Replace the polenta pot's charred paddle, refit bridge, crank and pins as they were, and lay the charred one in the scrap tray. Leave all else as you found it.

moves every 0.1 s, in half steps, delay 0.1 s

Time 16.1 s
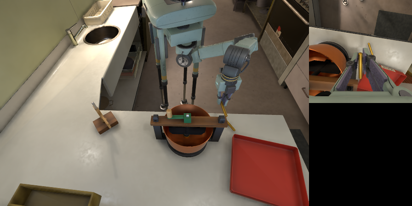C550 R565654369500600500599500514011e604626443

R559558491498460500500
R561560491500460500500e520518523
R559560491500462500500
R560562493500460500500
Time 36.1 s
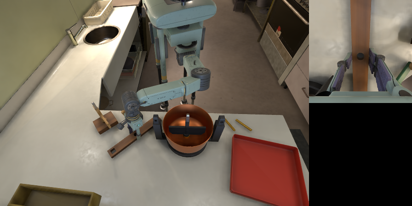C550 R451685352489599491437500578044e538637396

R500500500500500500500
R500500500500500500518
hold
hold
hold
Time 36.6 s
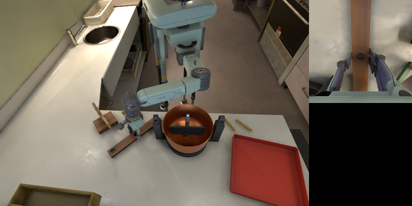C550 R451685352489599491437500578051e538637396

hold
hold
R500498500
R500484500
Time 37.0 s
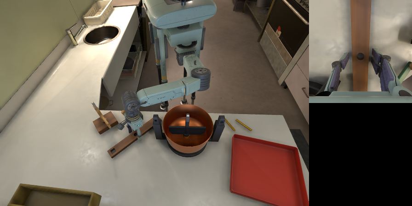C550 R451685352489599491437500578062e538637396

R502466500500500500472
R505448503496498503500
R511436508492494503500
R527426516485486508500e547474515
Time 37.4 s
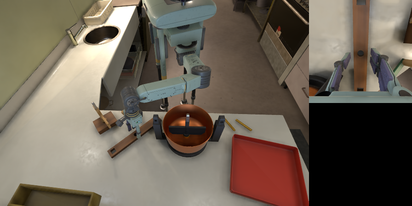C550 R452675352487598488436501577047e540633398

R538418525477480511500e567480518
R547414527474476514500e574488519
R547412529474476514500e566488520
R549414527476476514500e562482525
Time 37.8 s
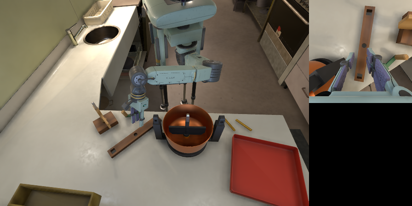C550 R462655359481592465423508563034e554629402

R553420526474476514500e558492522
R560430523474476514500e562498525
R570446520474476514500e570498532
R581460514474476514500
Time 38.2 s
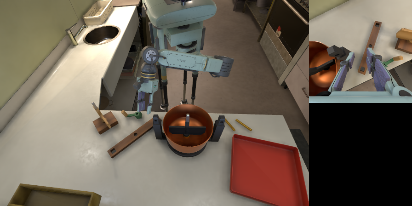C550 R476641363480581445412510546034e568628408

R589472513474476514500
R598486506474476514500
R601494499474476514500
R601500489474476514500
